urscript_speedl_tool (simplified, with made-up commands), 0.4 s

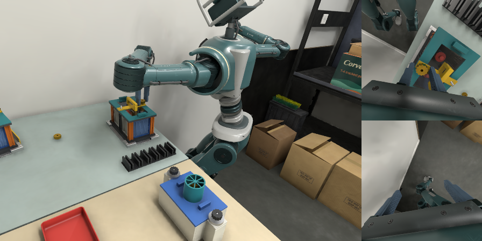R 345 396 1530, 0 100 0, 97 0 -23, 110. L -123 468 976, 0 100 0, -58 0 -81, 38. Base. Camera 613, 5 49 87, 99 -11 0

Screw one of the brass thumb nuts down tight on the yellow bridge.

right: speedl(in_tool([0.000, 0.000, 0.000, 0.00, 0.00, 0.00]), a=5)
right: rq_move(0)
left: speedl(in_tool([0.000, 0.000, 0.000, 0.01, 0.00, -1.98]), a=5)
left: rq_move(167)
set_base([0.000, 0.000, 0.000])
